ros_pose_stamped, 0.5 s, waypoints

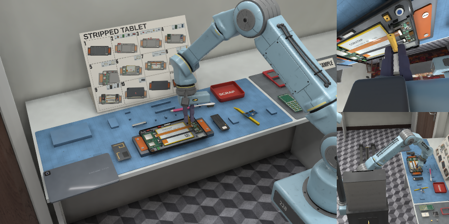R 281 -466 57, 8 33 -94, -97 24 0, 9. Base. Camera 740 480 877, -30 -74 -60, -92 39 -2
pose: {position: {x: 0.2813, y: -0.4665, z: 0.0572}, orientation: {x: -0.606, y: 0.777, z: 0.107, w: 0.134}}
gripper: {position: 0.0087}
base: {forward: 0.0000, left: 0.0000, turn_left: 0.000}

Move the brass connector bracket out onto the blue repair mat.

pose: {position: {x: 0.3129, y: -0.5188, z: 0.0572}, orientation: {x: -0.329, y: 0.928, z: 0.059, w: 0.165}}
gripper: {position: 0.0060}
base: {forward: -0.0001, left: 0.0000, turn_left: 0.000}
